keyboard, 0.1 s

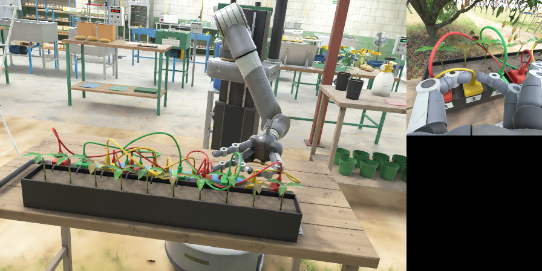R 186 440 929, -37 28 -89, -92 0 38, 9, tips 0 -18 159, 30 121 160, 0 13 160, -30 125 156. Base. Camera 572, 3 34 94, 100 -9 0

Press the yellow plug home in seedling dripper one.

> x4 thumb 0 -2 0 middle 0 -1 0
